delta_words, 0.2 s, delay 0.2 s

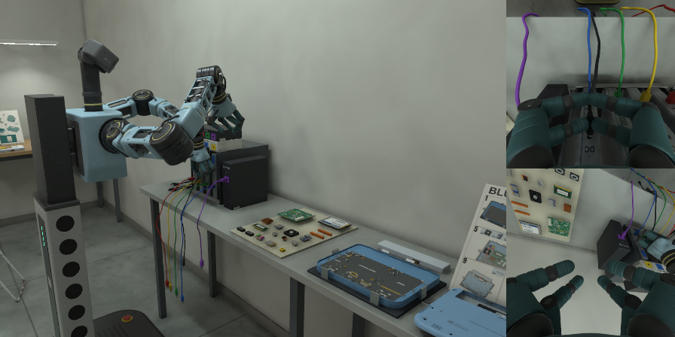R -77 202 1381, 28 85 45, -85 -1 53, 36, tips 19 -26 111, 19 26 111, -19 18 131, -19 -19 131. L -211 437 1629, 15 98 13, -61 -1 79, 0, tips 19 4 107, 19 -7 109, -19 -9 108, -19 9 108. Base. Camera 1324, 0 24 97, 100 1 0

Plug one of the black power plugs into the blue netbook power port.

R right 0 open 1t500500500i500500500m500500500r500500500 L right 5 up 5 away 4 tipaway 0 open 1t500485485i500522474m500522477r500479477
